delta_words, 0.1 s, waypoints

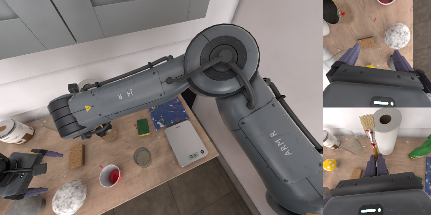R -310 434 260, -48 68 55, 77 3 64, 9. L -381 459 30, 1 100 8, -11 9 -99, 94. Camera 1562, 0 85 53, 100 0 0

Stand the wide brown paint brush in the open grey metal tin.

R left 16 down 2 away 3 tipaway 2 ccw 3 close 2 L right 0 tipaway 0
